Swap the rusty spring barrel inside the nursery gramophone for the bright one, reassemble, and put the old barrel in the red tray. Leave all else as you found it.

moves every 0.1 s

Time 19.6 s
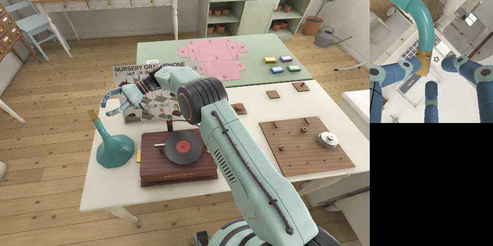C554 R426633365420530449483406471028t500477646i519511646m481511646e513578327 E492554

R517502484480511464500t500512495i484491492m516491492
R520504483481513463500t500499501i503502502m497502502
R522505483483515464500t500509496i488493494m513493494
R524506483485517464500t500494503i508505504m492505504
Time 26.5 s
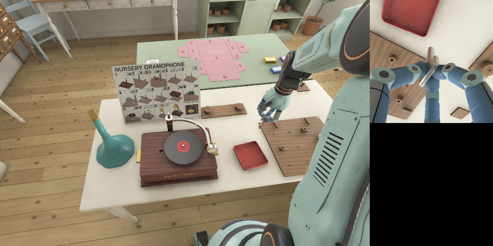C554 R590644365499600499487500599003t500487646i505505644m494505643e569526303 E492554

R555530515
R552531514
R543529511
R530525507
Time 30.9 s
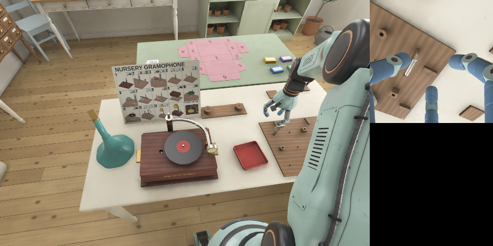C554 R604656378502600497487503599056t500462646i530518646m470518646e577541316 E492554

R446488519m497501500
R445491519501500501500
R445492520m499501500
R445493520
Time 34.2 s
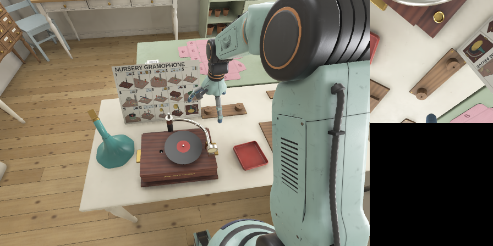C554 R528637376500600501469499595142t500406639i580546640m421545641e543528306 E492554

R466481453499489500500t500505503i495497503m505497503
R465485453499489500500t500511505i486492506m513492505
R464490451499488500500t500498500i505503498m493504497
R465498451499489501500t500494497i508504496m490506495
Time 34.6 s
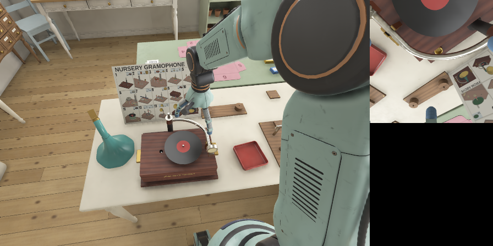C554 R513631355500600501453499588142t500413643i573542644m428541645e540518291 E492554

R466507453499490501500i510506495
R470522460499491500500
R477533470499492500500
R487533483499494501500
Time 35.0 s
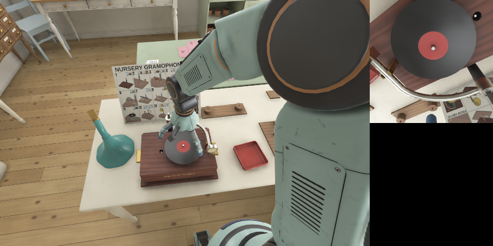C554 R502642339501600500442500582142t500406639i580546640m419546640e535517286 E492554

R495527492499496501500
R499515498
hold
R500500500
hold
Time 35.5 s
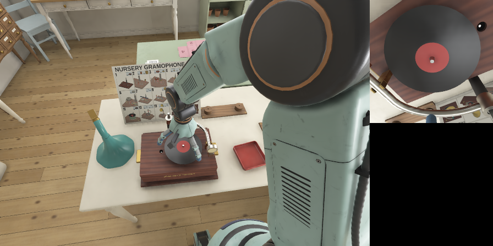C554 R501647338500600500440500580142t500407639i580547640m419547640e532519290 E492554

R500502500
R500513500
R500525501
R500529501
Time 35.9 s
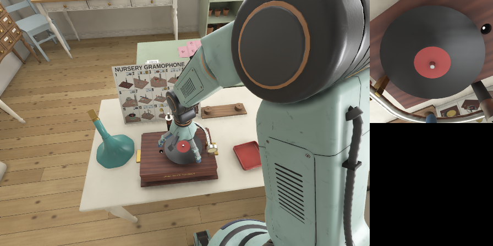C554 R501653338500600500440500580142t500407639i580547640m419547640e530522293 E492554

R500525500
R500515500
hold
hold
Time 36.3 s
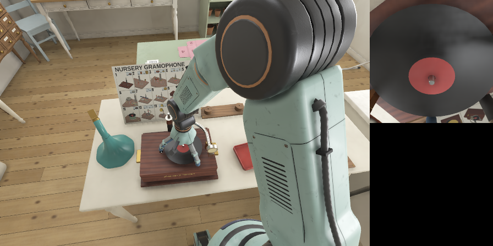C554 R501660338500600500440500580142t500407639i580547640m419547640e527525297 E492554

hold
Rt500507504i496497503m506497504
Rt500513507i491494507m511494507
Ri491494506m511494506
Rt500508503i490495504m510494503
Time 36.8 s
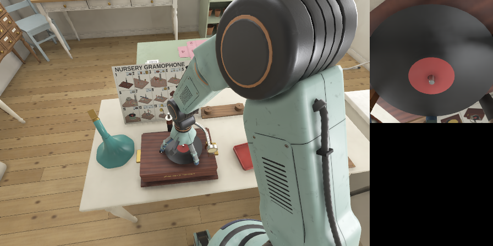C554 R501660338500600500440500580142t500416645i575543644m427542645e527525297 E492554

Rt500496498i496498501m502499501
Rt500502500i489494504m510494504
Rt500510503i481489507m518490507
Rt500514504i479488507m521488506
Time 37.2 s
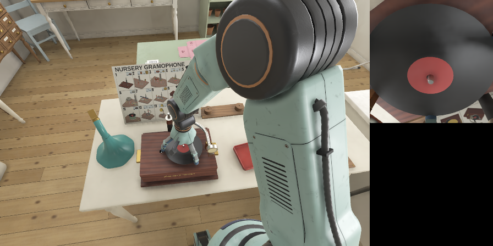C554 R501660338500600500440500580142t500416644i573541645m428540646e528525297 E492554

R500498499t500513504m520489506
R500489499
R500478500500501500500
R501466501m519490506
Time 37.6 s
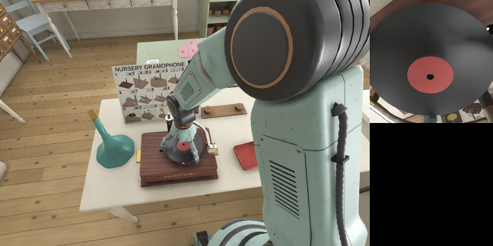C554 R501653338500600500441500581142t500416644i573541645m429540646e529523294 E492554

R504459504500502499500
R511452511500504499500
R519451519500505500500t500514504i481487506
R528458529500505500500
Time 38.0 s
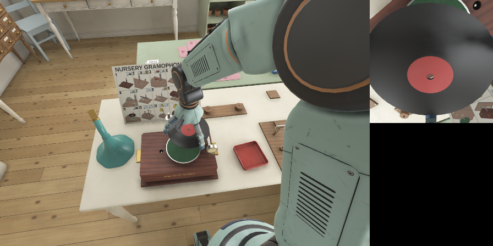C554 R507632344500600500446499584142t500416644i573541645m429540646e537515285 E492554

R536471535500506500500
R540483540500506500500
R542493542500506499500
R544502544500507499500
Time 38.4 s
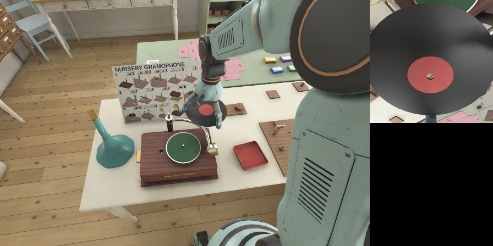C554 R525626362500600500454500589142t500416644i574540645m429540646e543516289 E492554

R544508543500507499500i480489507m518489506
R544513543500507499500
R543517542501507500500
R542521541501507500500
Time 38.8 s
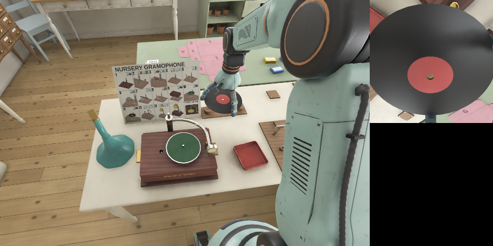C554 R544632380499600499463500593142t500416644i573540645m428540646e549525303 E492554

R540524540501507499500
R539527539501507499500
R539531539501507499500
R538534538501507499500
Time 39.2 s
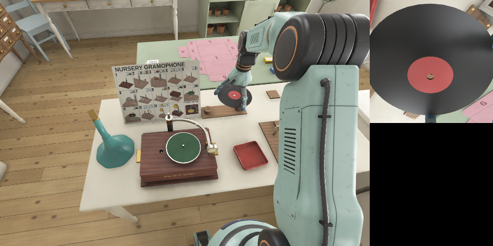C554 R561643397500600499473501596142t500416644i573540645m428540646e556540318 E492554

R536538536501507499500
R532541533501506500500t500514505i481490506
R530545531501506500500
R525548526502505499500
